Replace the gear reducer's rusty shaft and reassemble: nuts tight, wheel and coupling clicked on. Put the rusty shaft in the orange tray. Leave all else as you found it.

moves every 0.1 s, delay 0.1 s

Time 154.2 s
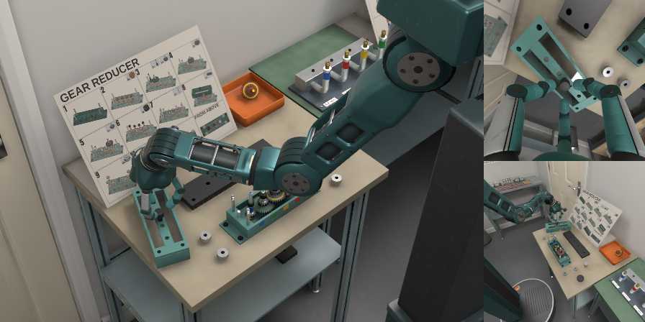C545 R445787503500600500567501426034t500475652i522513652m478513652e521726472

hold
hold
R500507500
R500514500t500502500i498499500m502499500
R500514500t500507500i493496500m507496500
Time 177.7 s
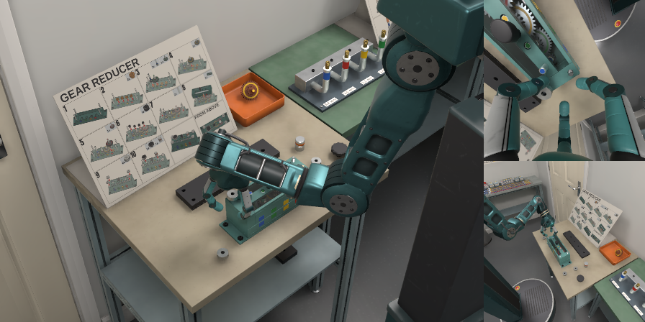C545 R488786501500600500456500410047t500466653i526515652m473515652e543735466

R501486504500498500500t500506500i496498500m504498500
R501490512499496500500
R500496520499494500500t500505500i496498500m504498500
R500501524500492500500t500503499i496498499m504498499
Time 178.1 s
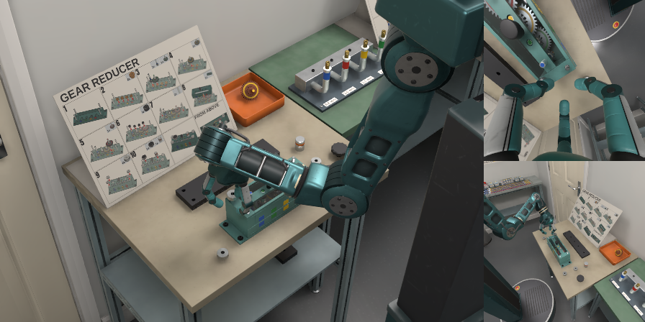C545 R487781503499600500460500408037t500473653i523513652m476514652e542734468

R500508520501491500500t500510496i487493495m513493495
R499514513501491500500t500502499i498499499m502499499
R499513505500493500500t500507498i492496497m508496497
R500508501500492500500t500495503i506503503m494503503
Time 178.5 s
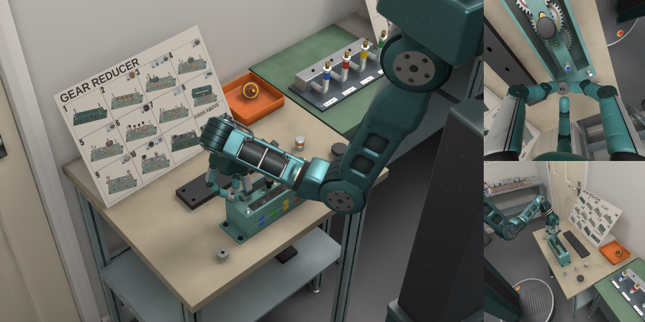C545 R487785511500600500473500404022t500480650i516509650m484509650e543734469

R500505500500478500500t500495502i506503503m494503503
R500503500500462500500t500494502i506504503m493504503
R501501500500455501500t500498501i503501501m497501501
R501500500500454501500
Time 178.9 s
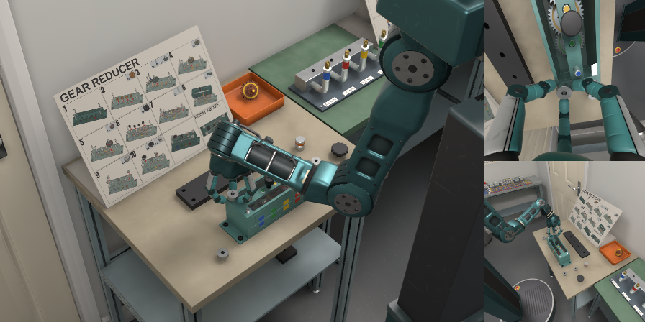C545 R487787511501600499514499401034t500475653i522513653m478513653e550736466

R501499500501454501500t500501500i499499500m501499500
R501499504502457501500t500504500i496498500m503498500
R501501508501473501500t500503499i497498500m505497500
R501503506499490501500i502501501m505497500
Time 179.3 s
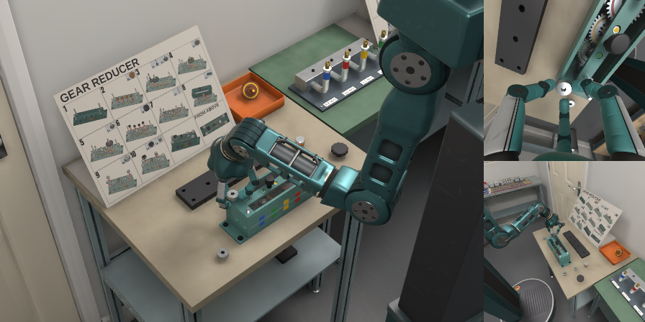C545 R487786510500600501566500425030t500476653i518511652m479512653e555736465

Rm505497500
Rt500505498i494497497m506497497
Rt500514495i483490492m516491491
R500500499t500520491i475486485m524486484
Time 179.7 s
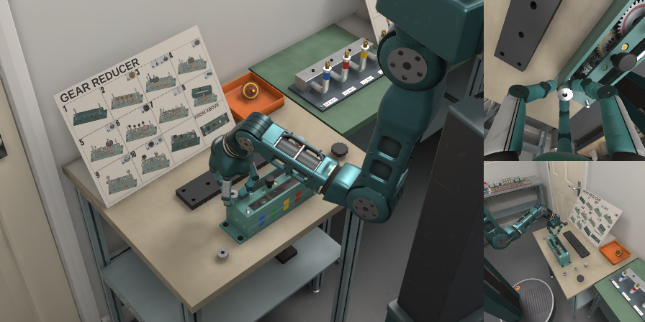C545 R487787511500600500572500431023t500480651i517510652m483510653e556737465

Rt500519490i475486484m525486483
R500499500500504500500m524486484
R500499500500522500500
R500500499500542500500t500517491
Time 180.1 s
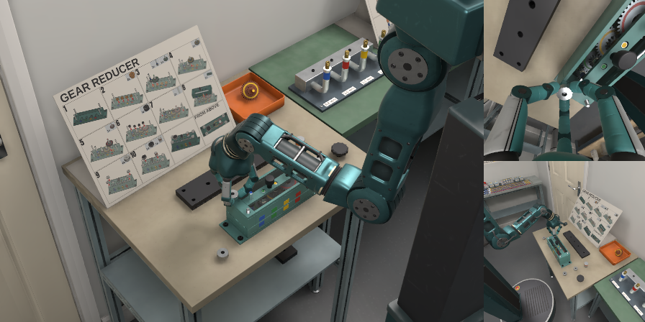C545 R487787511500600500568500426019t500483651i515509651m484509652e555737465

R500500498500552500500m525486483
R500502498500554501500
R499501499500554501500
R499500499500554500500
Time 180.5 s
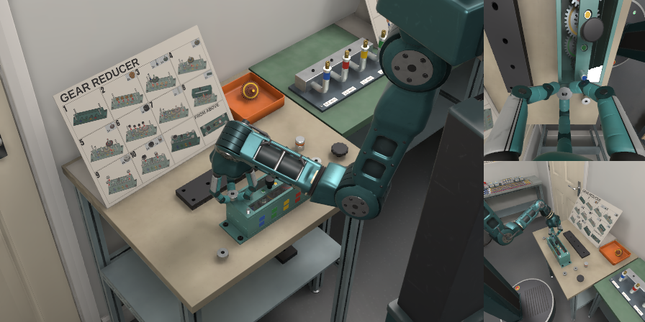C545 R487787511500600500499500400019t500483651i515509651m484509652e546735468

R499500499500554500500
R499500499500550500500t500513494i481490489m519489489
R499500500500531500500t500504498i493496497m507496497
R499500500499511499500t500499500i501500500m499500500
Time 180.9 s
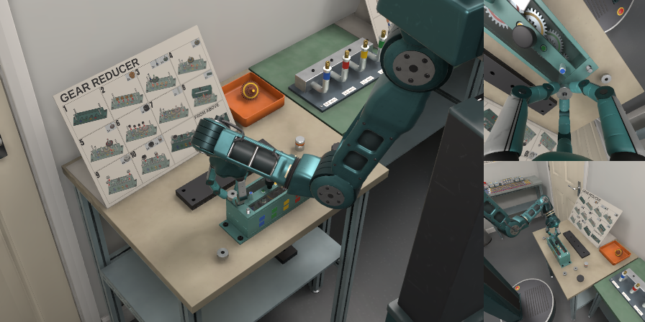C545 R487787511499600501432500427019t500483651i515509651m484509652e536732472

Rt500499500
R499500500t500499500i501501500m499501500
Rt500498500i502501500m498501500
Rt500494500i505503500m495503500
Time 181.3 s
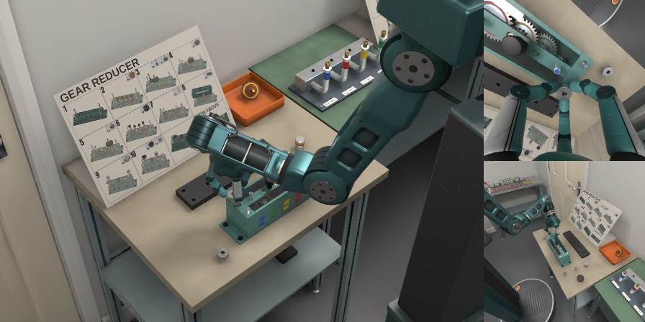C545 R487787511500600500429500430024t500480651i518510652m482510652e535732473

Rt500492501i506503500m495503500
Rt500495501
Rm498501500
R500500500500497500500m499501500
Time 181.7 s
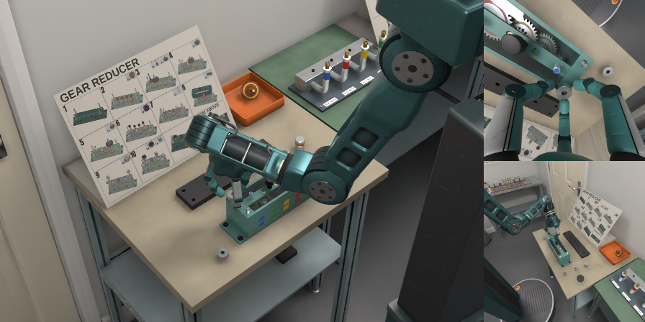C545 R487787511500600500429500430036t500473652i523513652m478513652e535732473

R500500500500478501500t500499500
R500500500500458501500
R501500500501449500500
R501500499501447500500t500502500i499499500m502499500
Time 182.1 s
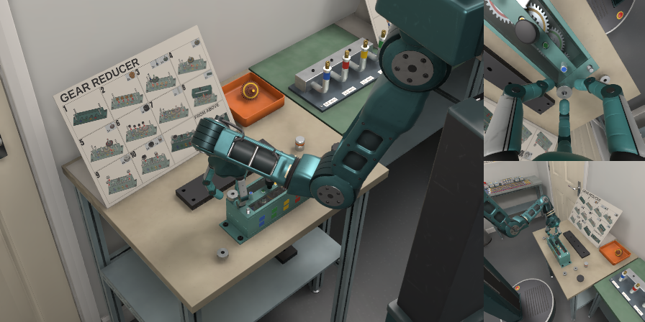C545 R487787511500600499464499407038t500472652i523514652m476514652e543734469

R501500499500447500500t500508500i494496500m507496500
R501500500500448501500t500507500i495497500m505497500
R500500501500448501500t500505498i493496497m508496497
R500500501501455501500t500512494i484491492m516490491
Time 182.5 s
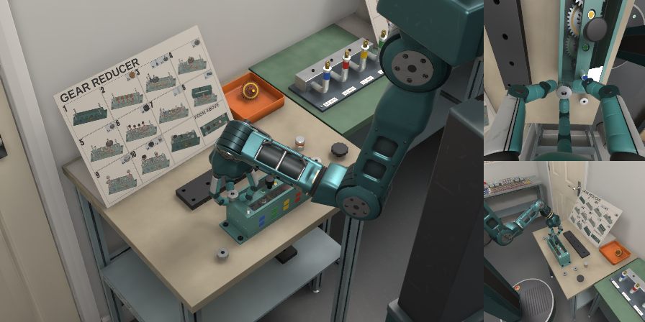C545 R487786510500600499542499409026t500478652i518510652m481511652e554736465

R501502503501491501500t500520490i477487486m524486485
R501502503500531501500i477486486
R500502502499549501500t500519491
R500502502500554501500
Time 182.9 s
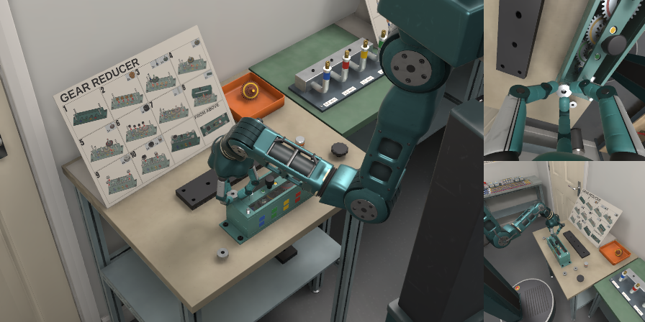C545 R487786510500600500539500408019t500480651i516509650m487508649e551736466

R501501502500555500500
R501501502500555500500
R502501502500554500500
R502501501500551499500t500514493i483490490m515491491
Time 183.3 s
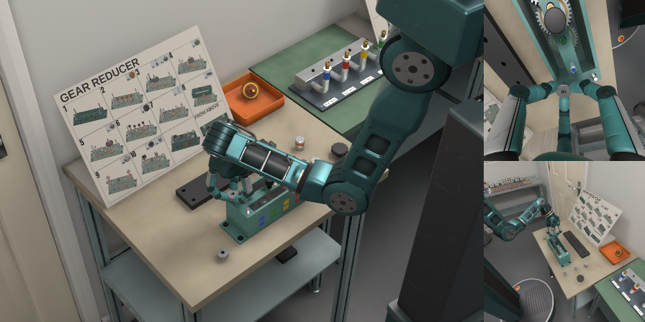C545 R487786511499600500460499408019t500480651i516509650m487508649e540733470

R502501501500532498500t500505498i494496497m505497497
R503501500499512499500t500499500i501500500m499500500
R503501500t500499500
Rt500498500i501501500m499501500
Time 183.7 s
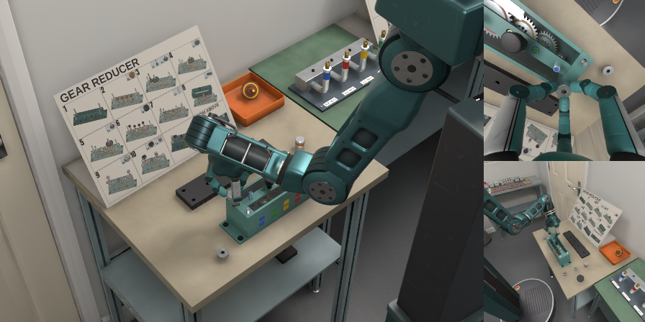C545 R487786511499600500429500430022t500479651i517510651m486508650e535732472

Rt500498500i502501500m499501500
Rt500497500i502501500
Rt500499500i502501500m499500499
hold
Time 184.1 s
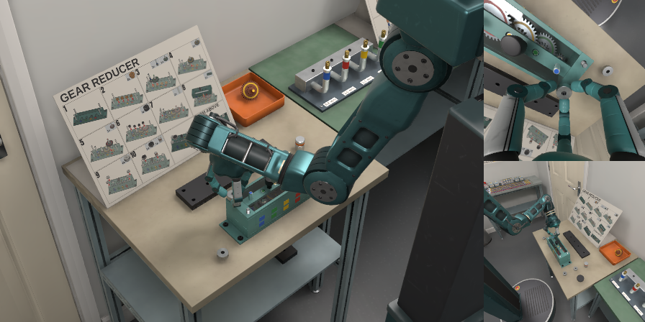C545 R487787511499600500428499430028t500476651i519511651m483510650e535732473

hold
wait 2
Rt500495501i504503501m494503501
Rt500494501i506503501m491505502
hold
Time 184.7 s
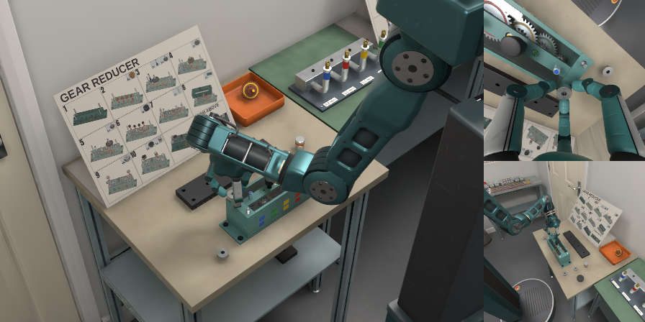C545 R487787511499600500428499430030t500475652i521512651m481511650e535732473

Rt500497501i504502501
Rt500498500m498501501
hold
hold
hold
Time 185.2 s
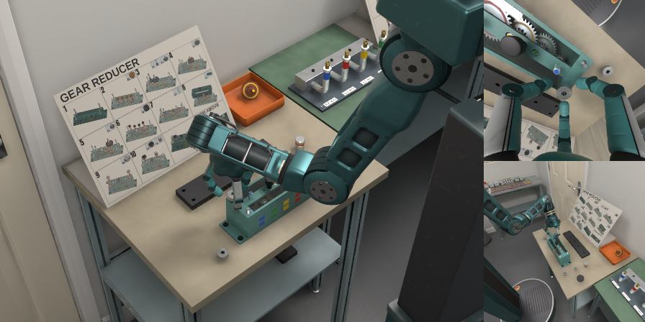C545 R487787511499600500428499430045t500469652i526515652m473516652e535732473

R499493498500495500500t500502500i498499500m502499500
R499487495500491500500t500504500i496498500m504498500
R499484490501487500500t500504500
R498484486501484500500i497498499m502499499
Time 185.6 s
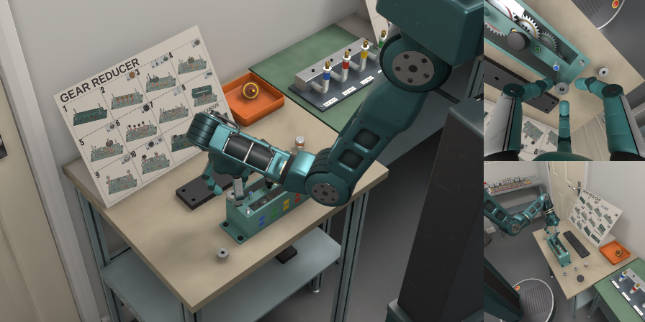C545 R487783510499600500435499424040t500472652i524514652m475514652e536732472

R496491481500483500500t500509497i489493495m511494496
R494502476500483500500t500502499i497498499m502499499
R494516473500483499500t500507497i491495496m510494496
R493526472500484500500t500496502i505503503m496502503
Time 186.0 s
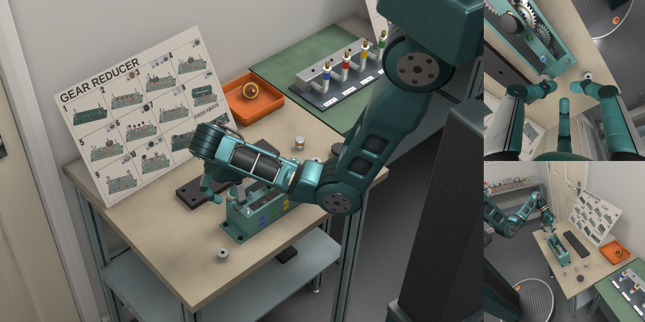C545 R485783499500600501460501408025t500478650i517510650m482510650e541734466

R494532472499484500500
R494533475499483500500
R495529479500483501500
R496523484500484501500m499501500
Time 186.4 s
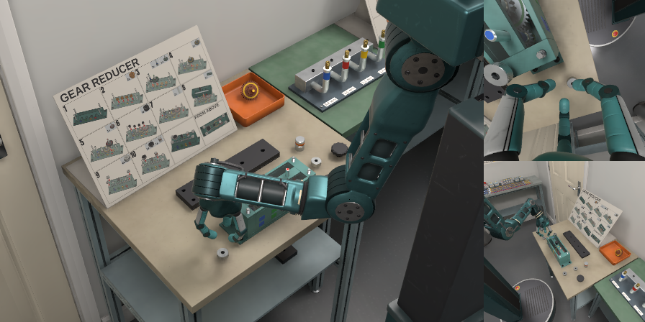C545 R482796488500600500485500401034t500474652i522512653m478513653e545735463

R498515489500486501500
R499509494500489500500
hold
R500501500
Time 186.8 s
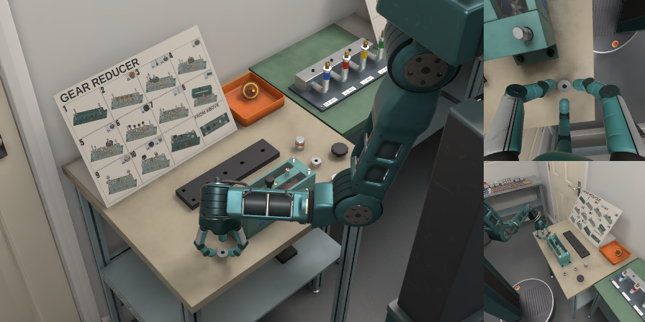C545 R482801484500600501501501400035t500474652i522513653m478513653e547736462

R500500500499500501500
hold
R500500500500500500500
hold
hold
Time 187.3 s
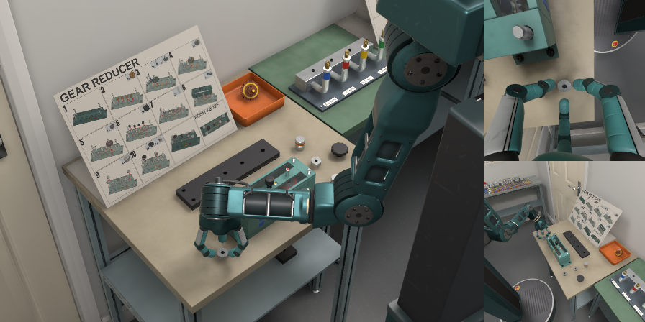C545 R481801484500600500501500400035t500474652i522513653m478513653e547736462

R500506500
R500512500t500503500i497498500m503498500
R501512500t500508500i495497500m508496500
R501509501t500510500m505497500
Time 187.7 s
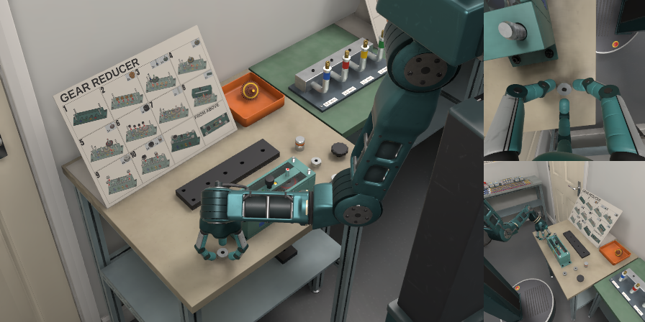C545 R482805484500600500501500400029t500477653i520511653m480511653e547735462

R500505501t500505500i495497500m505497500
Rt500500499i495497500m501499500
Rt500507496i489494494m511494494
Rt500516492i480489487m521488487
